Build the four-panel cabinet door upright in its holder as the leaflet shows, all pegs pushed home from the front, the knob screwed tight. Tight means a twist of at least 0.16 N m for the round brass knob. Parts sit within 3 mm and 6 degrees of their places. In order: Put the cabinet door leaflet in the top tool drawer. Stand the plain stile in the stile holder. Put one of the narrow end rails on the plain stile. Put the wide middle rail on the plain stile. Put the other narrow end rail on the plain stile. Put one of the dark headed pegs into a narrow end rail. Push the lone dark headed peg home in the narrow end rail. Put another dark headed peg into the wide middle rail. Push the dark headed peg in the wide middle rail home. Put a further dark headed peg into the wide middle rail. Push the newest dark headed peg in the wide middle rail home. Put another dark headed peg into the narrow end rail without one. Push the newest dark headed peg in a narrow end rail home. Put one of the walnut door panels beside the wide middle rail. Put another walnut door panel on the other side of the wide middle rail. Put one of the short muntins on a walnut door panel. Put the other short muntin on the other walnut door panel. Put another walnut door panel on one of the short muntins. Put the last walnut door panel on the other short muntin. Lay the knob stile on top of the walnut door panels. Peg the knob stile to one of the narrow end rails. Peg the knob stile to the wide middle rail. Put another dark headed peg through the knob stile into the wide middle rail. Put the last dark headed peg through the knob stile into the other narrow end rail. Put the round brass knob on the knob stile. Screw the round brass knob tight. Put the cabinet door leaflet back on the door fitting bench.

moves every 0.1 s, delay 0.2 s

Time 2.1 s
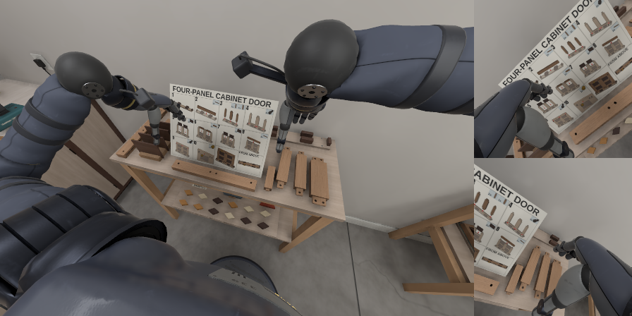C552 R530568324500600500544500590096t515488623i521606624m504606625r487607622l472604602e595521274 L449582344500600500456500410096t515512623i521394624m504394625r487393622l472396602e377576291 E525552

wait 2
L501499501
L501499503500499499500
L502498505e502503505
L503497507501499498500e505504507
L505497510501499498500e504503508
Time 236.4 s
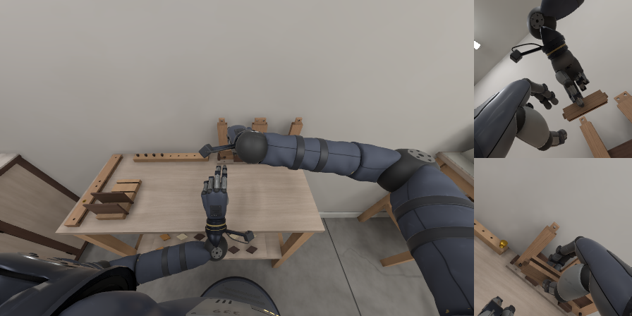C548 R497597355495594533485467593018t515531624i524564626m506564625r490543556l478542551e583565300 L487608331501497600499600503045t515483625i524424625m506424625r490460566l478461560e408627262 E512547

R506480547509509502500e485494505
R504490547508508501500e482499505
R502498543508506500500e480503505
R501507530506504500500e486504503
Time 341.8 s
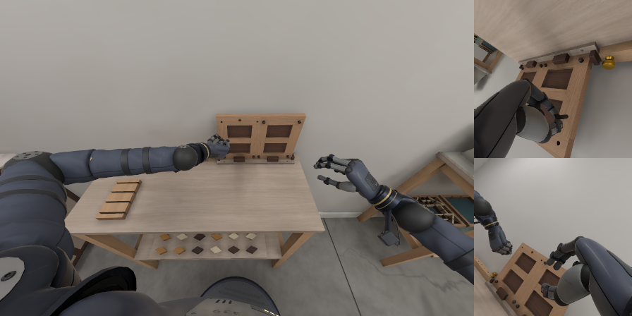C548 R564598325439550562465413535031t515524624i524570625m506570626r490540566l478539560e630585216 L485606376512499599433426507002t515466624i516442626m507456567r490459560l479460554e389572306 E512547

L553486498513515515500t501491498i502509497r500499498
L549486498512514514500t501490497m500499498r500499498e535486523
L539488500509512511500m500499498l500500499
L528491505506509508500i501509497
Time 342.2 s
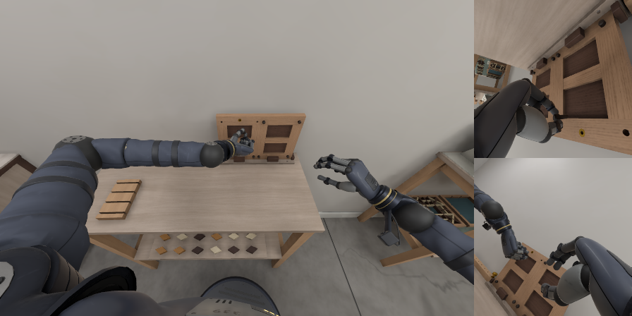C548 R564598325439550562465413535031t515524624i524570625m506570626r490540566l478539560e630585216 L510599375535485592452412504002t515466624i516443625m507456564r490458557l478459552e405571319 E512547

L514496511503505505500
L503499513t501494498i500507498
L499500509500500500500t501496499i500504499m500501502r500500501l501500501
Lm500501503r500501502l501501502
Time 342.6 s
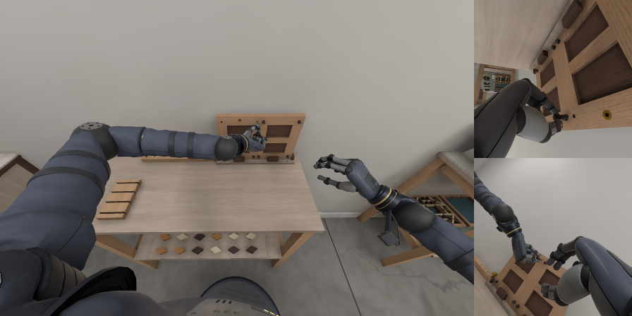C548 R564598325439550562465413535031t515524624i524570625m506570626r490540566l478539560e630585216 L520596378547482587462407500002t515465624i516442626m507455563r490457556l478459551e415565324 E512547

Lm500501503
Lt500496499m500500503r500501502l500501502
hold
L500500503501499500500
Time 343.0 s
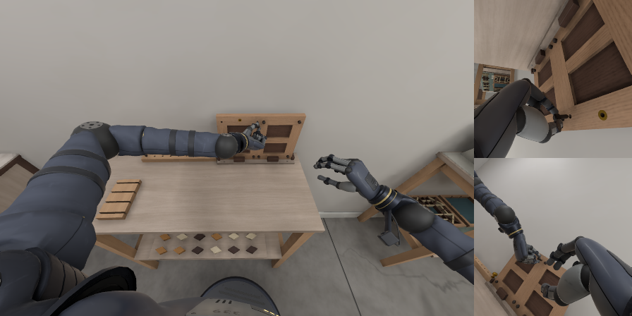C548 R564598325439550562465413535031t515524624i524570625m506570626r490540566l478539560e630585216 L520596379546481587462407500002t515466624i516442626m507456566r490458558l479460553e415565325 E512547

L500499506501498500500
L500499506
L500500505
L500500503
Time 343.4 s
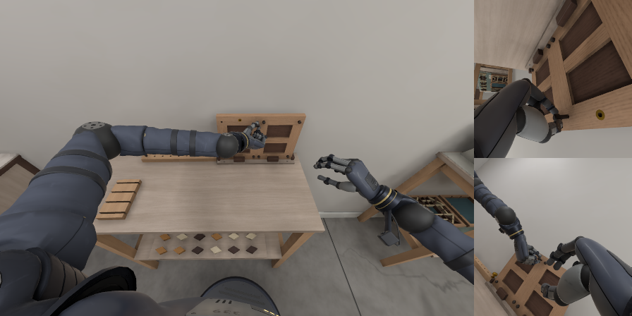C548 R564598325439550562465413535031t515524624i524570625m506570626r490540566l478539560e630585216 L520596381545481587462407499002t515466624i516442626m507456567r490459560l478460554e416565325 E512547

hold
hold
hold
hold
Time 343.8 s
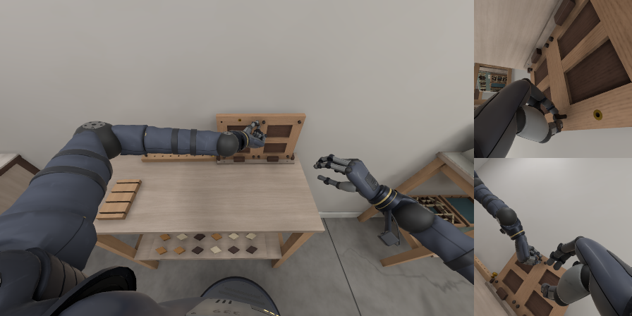C548 R564598325439550562465413535031t515524624i524570625m506570626r490540566l478539560e630585216 L521596382545481587462407499002t515466624i516442626m507456567r490459560l478460554e416565325 E512547

L499500504
L499500507
L500500506
hold
hold
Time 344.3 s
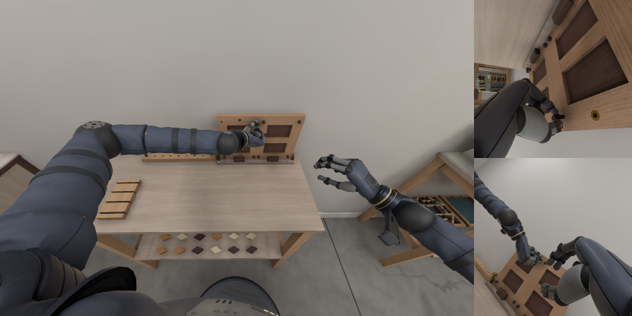C548 R564598325439550562465413535031t515524624i524570625m506570626r490540566l478539560e630585216 L520596384545481587462407499002t515466624i516442626m507456567r490459560l478460554e417565325 E512547

hold
hold
Lt500498499i500502499
Lt499500500i500501500
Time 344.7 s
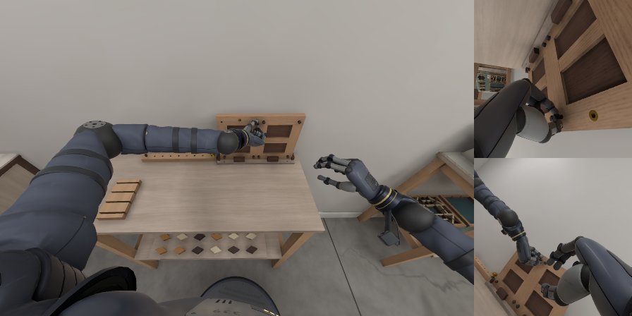C548 R564598325439550562465413535031t515524624i524570625m506570626r490540566l478539560e630585216 L520596384545481587462407499002t515466624i516442626m507456567r490459560l478460554e417565325 E512547

Lt500502500i500498500
Lt500503500i500497500
Lt500504500i499496500
Li499494500m500500501r500500501
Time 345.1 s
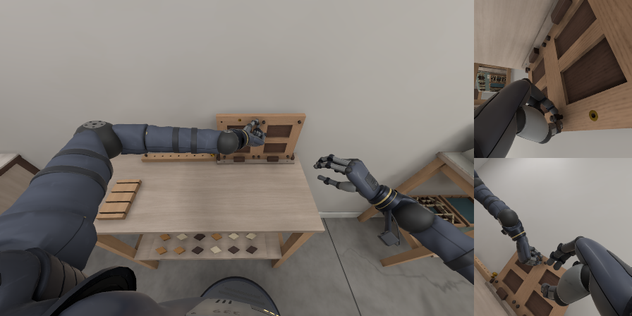C548 R564598325439550562465413535031t515524624i524570625m506570626r490540566l478539560e630585216 L520596384545481587462407499005t515468624i516441626m507456567r490459560l478460554e417565325 E512547

Lt500501500i499496500m500500502r500501503l501501502
Lr500502503l501501504
Lm499500502r500502503
Lm499500502r500500502l500500503
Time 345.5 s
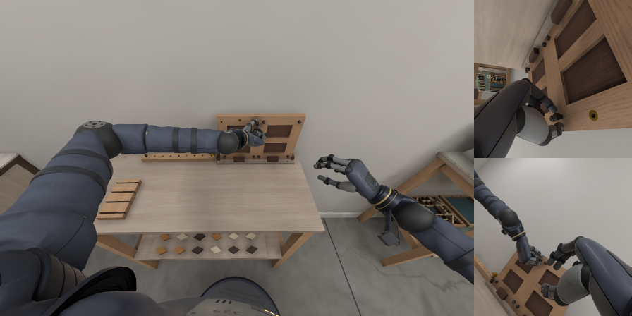C548 R564598325439550562465413535031t515524624i524570625m506570626r490540566l478539560e630585216 L520596384545481587462407499010t515471624i515436626m507456569r490459561l478460555e417565325 E512547

L500500495m500500502r500500502
L500500488m500500502
L498496486501500500500m500500502r500500502
L495491490i500501499m500500502
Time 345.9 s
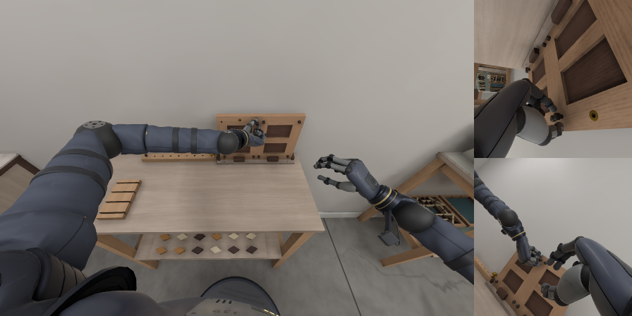C548 R564598325439550562465413535031t515524624i524570625m506570626r490540566l478539560e630585216 L520596383545481587462407499010t515470624i515435626m506456571r490460565l478461559e416565325 E512547

L495489497501500500500
L497492503m500500501
L499496507m500501501
L499499508
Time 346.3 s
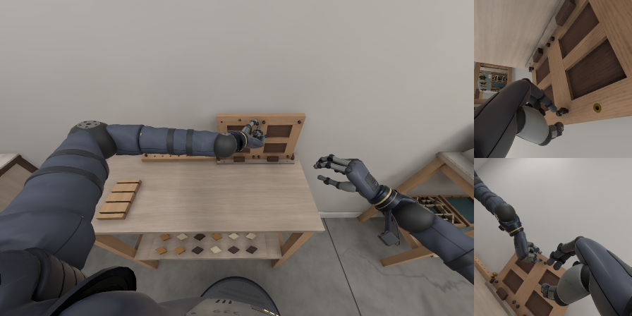C548 R564598325439550562465413535031t515524624i524570625m506570626r490540566l478539560e630585216 L519593379545480587462407498010t515470624i515436625m506456573r490460566l478461559e414564324 E512547

L500500505
L500500502
hold
hold
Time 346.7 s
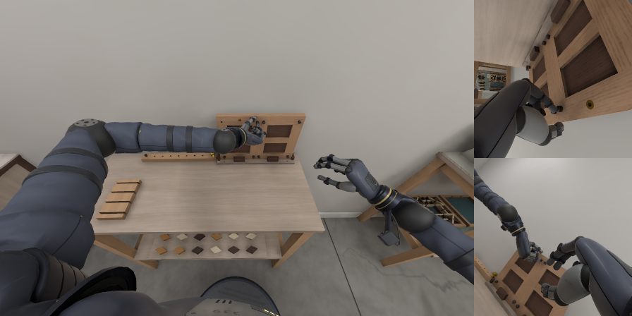C548 R564598325439550562465413535031t515524624i524570625m506570626r490540566l478539560e630585216 L519592382545480587462407498009t515470624i515436625m506457574r490460566l478461559e414563324 E512547

L496501490500498498500t500501500i500499500
L489504481498496496500
L475508487495492491500
L461512498492487486500
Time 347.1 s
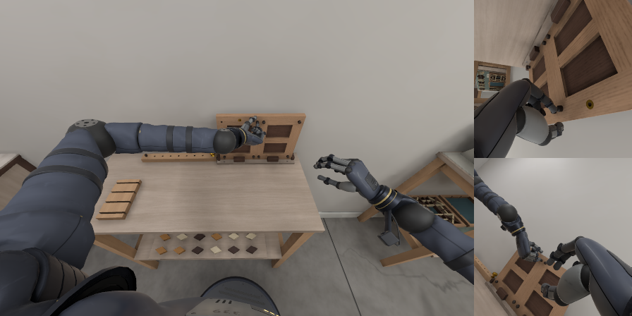C548 R564598325439550562465413535031t515524624i524570625m506570626r490540566l478539560e630585216 L518592381544479588461408497009t515471624i515436625m506457574r490460566l478461559e414564324 E512547

L450517504489484483500
L444519505488482481500
L443519505488481480500
L443518506488481480500e470506474
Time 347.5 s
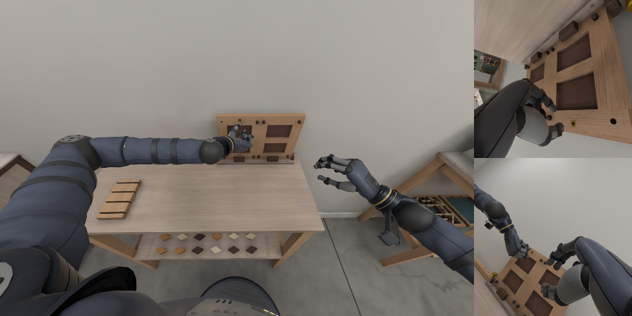C548 R564598325439550562465413535031t515524624i524570625m506570626r490540566l478539560e630585216 L502597379524484596445416500011t515471624i515435625m506457574r490460566l478461559e403571317 E512547

L443518506488481481500e473501475
L443517506488481481500e474499474
L442518507487480480500e476496475
L442518508487480480500
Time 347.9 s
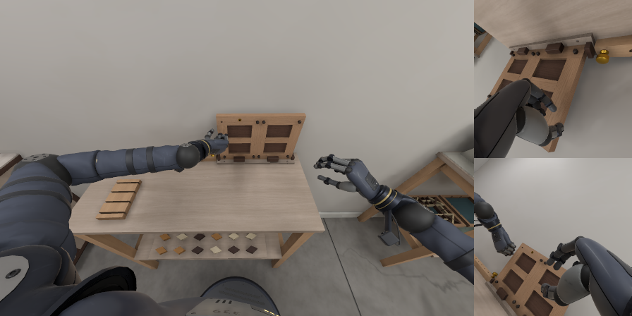C548 R564598325439550562465413535031t515524624i524570625m506570626r490540566l478539560e630585216 L475606382493501600423436495011t515471624i515435625m506457574r490460566l478461559e389574306 E512547

L442517508488481480500
L442517507488481480500
L440517507488481481500
L440517508487481481500
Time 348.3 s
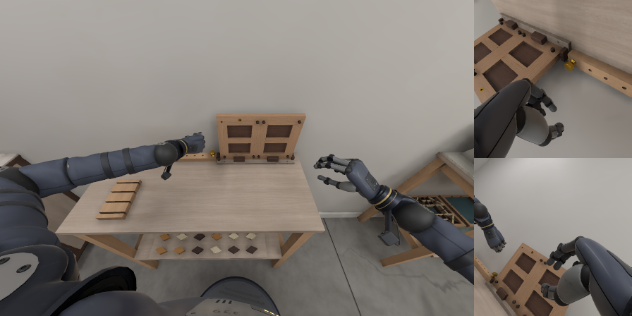C548 R564598325439550562465413535031t515524624i524570625m506570626r490540566l478539560e630585216 L449615385468526591411459481011t515471624i515435625m506457574r490460566l478461559e379572295 E512547

L440517509487481480500
L440517509488481480500
L440517509488481480500
L441517509488481481500
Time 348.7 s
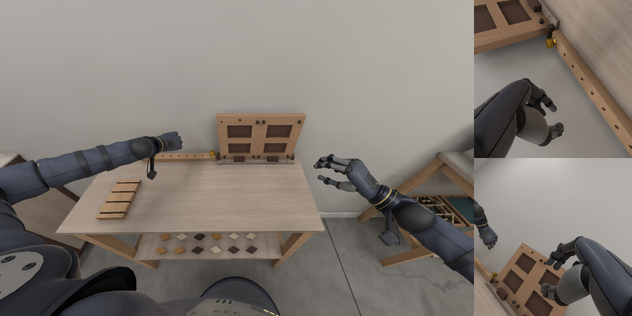C548 R564598325439550562465413535031t515524624i524570625m506570626r490540566l478539560e630585216 L418625388456557569411483457011t515471624i515435625m506457574r490460566l478461559e372567285 E512547

L446515508489483483500
L453513507490485485500
L464510505492489488500
L476508503495492491500
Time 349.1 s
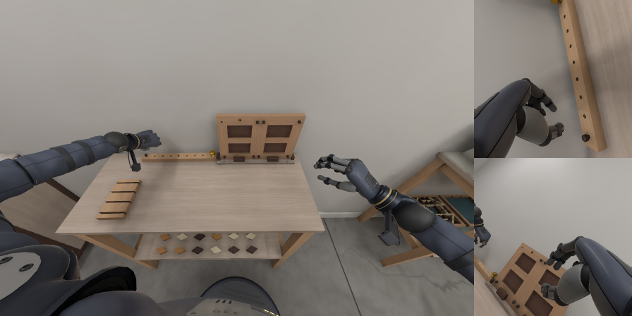C548 R564598325439550562465413535031t515524624i524570625m506570626r490540566l478539560e631585216 L396632391458577548421495438011t515471624i515435625m506457574r490460566l478461559e371565285 E512547

L488504502
L496501500499499499500
hold
hold
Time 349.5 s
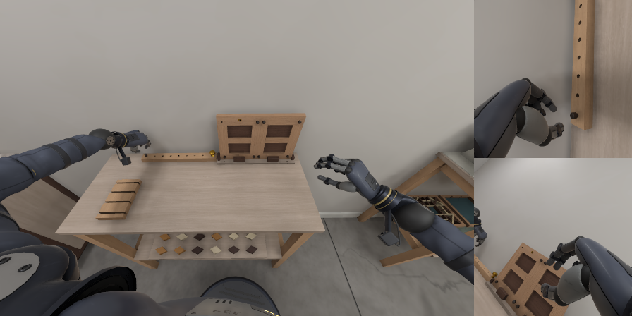C548 R564598325439550562465413535031t515524624i524570625m506570626r490540566l478539560e631585216 L385636393464586536429500429011t515471624i515435625m506457574r490460566l478461559e372566286 E512547

L501510500500499500500
L501521500e504504506
L501524500
L500519500
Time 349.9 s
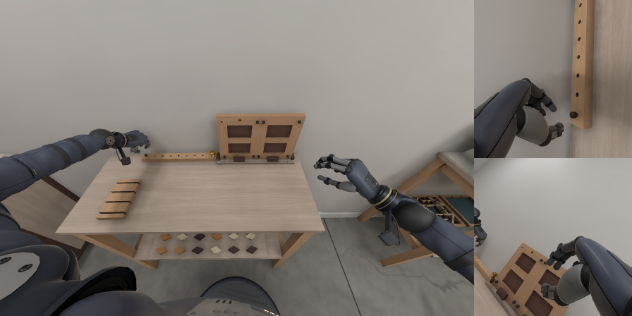C548 R564598325439550562465413535031t515524624i524570625m506570626r490540566l478539560e630585216 L385637393464586535430500429011t515471624i515435625m506457574r490460566l478461559e372567287 E512547

L501512499
L500504500
hold
hold
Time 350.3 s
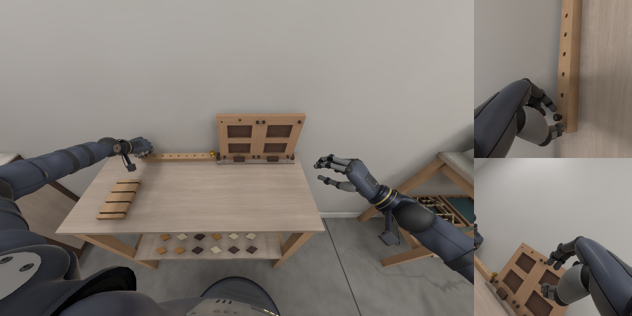C548 R564598325439550562465413535031t515524624i524570625m506570626r490540566l478539560e630585216 L385646392464586535430500429011t515471624i515435625m506457574r490460566l478461559e374569289 E512547

Lt500496500i500502500
Li500503500
Lt500496500i500503500
Lt500496500i500503500
Li500503500
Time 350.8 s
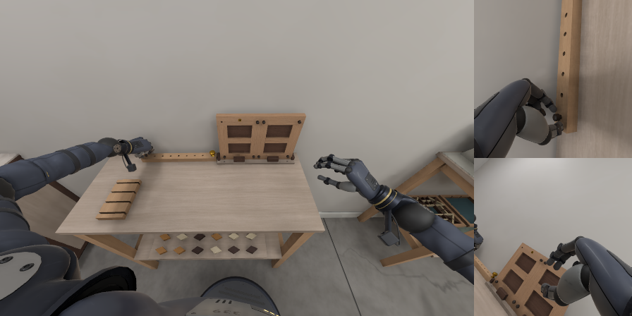C548 R564598325439550562465413535031t515524624i524570625m506570626r490540566l478539560e630585216 L385646393464586535430500429007t515469624i515436625m506457574r490460566l478461559e374569289 E512547

Lt500497500i500504500
Lt500496500
Lt500498499i500502499
Lt501494498i501505498m500500498r500499498l500500499
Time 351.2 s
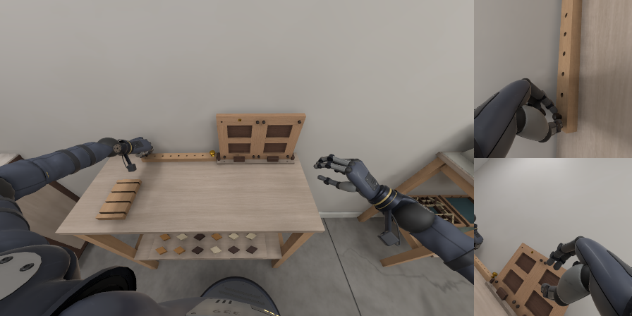C548 R564598325439550562465413535031t515524624i524570625m506570626r490540566l478539560e630585216 L385646393464586535430500429003t515466624i515439625m506457574r490460566l478461559e374569289 E512547

Lt501491497i501509497m500500497r500500497l501500497
L500499500m500500497r500500497
L500493500m500500497r500500497l501499497
L500487500t501491497m500500497r500500497
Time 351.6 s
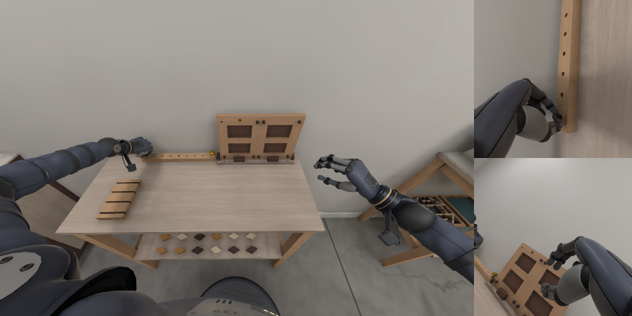C548 R564598325439550562465413535031t515524624i524570625m506570626r490540566l478539560e630585216 L385646393464586535430500429001t515465624i516441625m507457572r490460564l479461558e374569289 E512547

L500482499m500500497r500500497l500499498
L502480499m500500497r500500497l500500498
L510478498504503503500
L520478496508506506500m500500497r500499497l500499498
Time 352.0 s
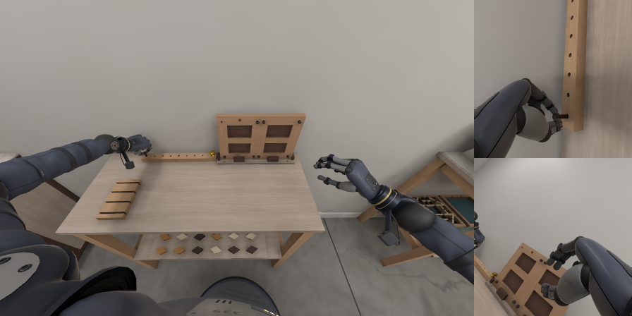C548 R564598325439550562465413535031t515524624i524570625m506570626r490540566l478539560e630585216 L385641393464586535430500429001t515464624i516441625m507456569r490460561l479460555e373567288 E512547

L529482493510508508500
L535486491512510510500m500500497l500499498
L537488491513511511500
L540487491515512511500m500499498r500499499l500499499e498511491
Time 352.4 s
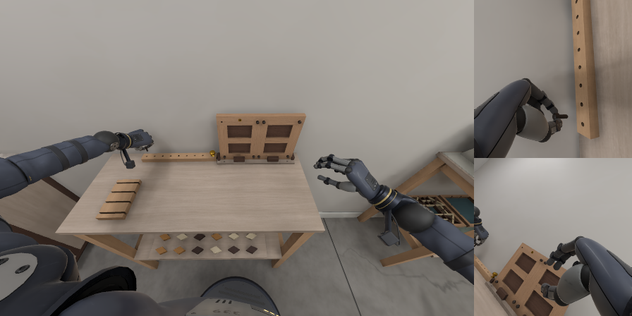C548 R564598325439550562465413535031t515524624i524570625m506570626r490540566l478539560e631585216 L393632391460579547425501434001t515464624i516441625m507456566r490459557l478459552e371564284 E512547

L541486491516513512500e499514492
L543486489517513514500e500514494
L548483490519514515500r499498499
R500500500 L551483489520515516500
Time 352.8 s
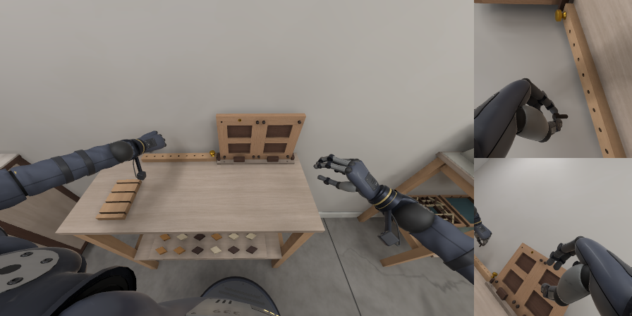C548 R564598325439550562465413535031t515524624i524570625m506570626r490540566l478539560e630585216 L410625387459560569414500449001t515464624i516441625m507455563r490458556l478458551e369567279 E512547

L551482490520516516500
L550483490520516516500
L550483490520516516500
L550483490520516516500
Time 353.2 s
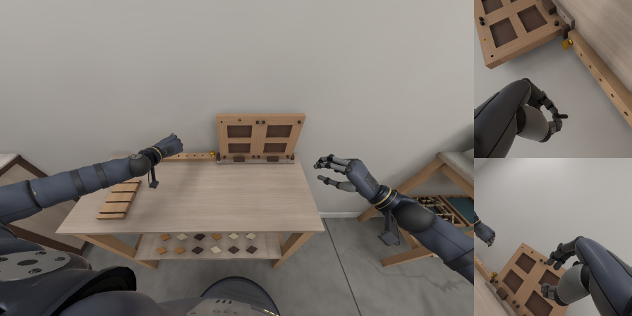C548 R564598325439550562465413535031t515524624i524570625m506570626r490540566l478539560e630585216 L432617383467527590406491468001t515464624i516441625m507455563r490457556l478458551e371575280 E512547

L549483491519515515500
L550483492519515515500
L550483492520516516500
L547484492519515515500e514512514
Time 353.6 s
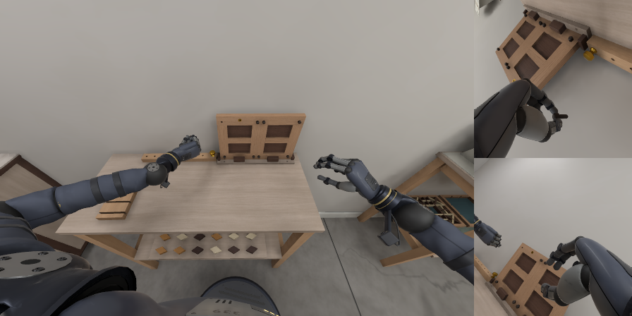C548 R564598325439550562465413535031t515524624i524570625m506570626r490540566l478539560e630585216 L457606379490489599404474488001t515464624i516441625m507455563r490457556l478458551e377586284 E512547

L542485493517514513500
L535487497514512511500
L527490502511509509500
L516494509506505505500
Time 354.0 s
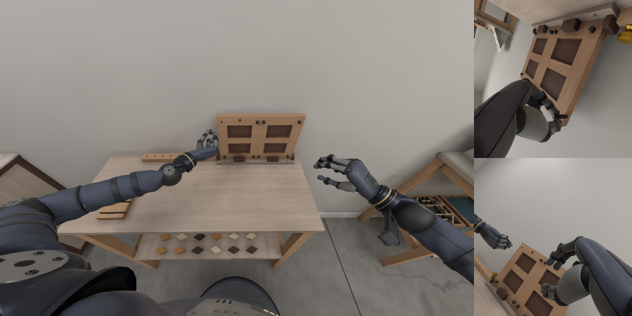C548 R564598325439550562465413535031t515524624i524570625m506570626r490540566l478539560e630585216 L476599375513465593410457497001t515464624i516441625m507455563r490457556l478458551e382590288 E512547

L505497514502502502500
L500499511
hold
hold
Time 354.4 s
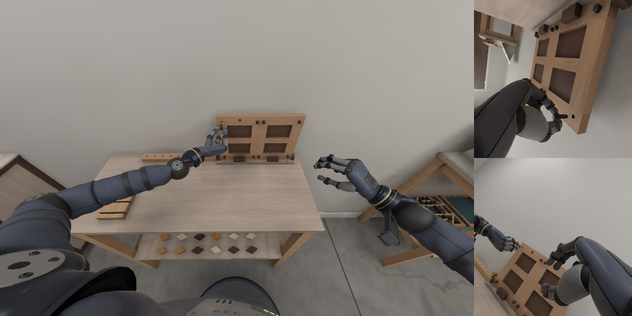C548 R564598325439550562465413535031t515524624i524570625m506570626r490540566l478539560e630585216 L484596379525457587414450499001t515464624i516441625m507455563r490457556l478458551e387592293 E512547

hold
hold
L499500503498502500500
L498499506496504500500
L498498507
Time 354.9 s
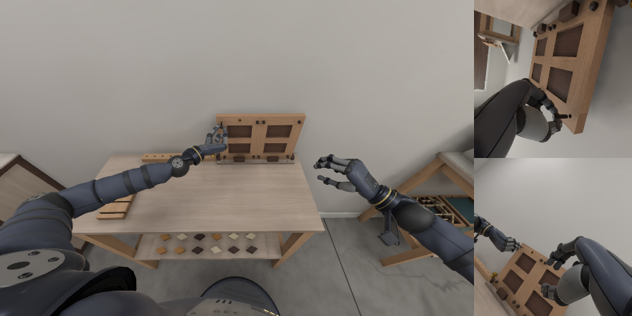C548 R564598325439550562465413535031t515524624i524570625m506570626r490540566l478539560e630585216 L484596379525457587413450500001t515464624i516441625m507455563r490457556l478458551e387592293 E512547

L499499507
hold
hold
L500500500
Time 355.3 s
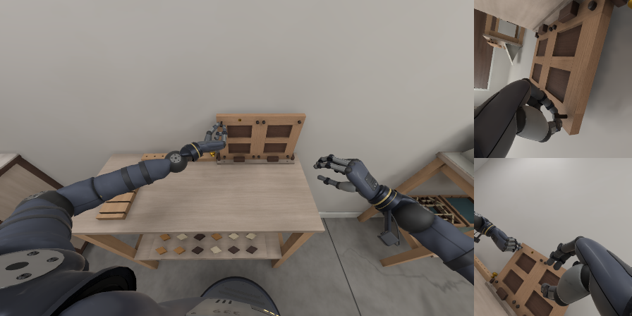C548 R564598325439550562465413535031t515524624i524570625m506570626r490540566l478539560e630585216 L484596382528460587414450505001t515464624i516441625m507455563r490457556l478458551e387592294 E512547

hold
hold
L500500504
L500500507
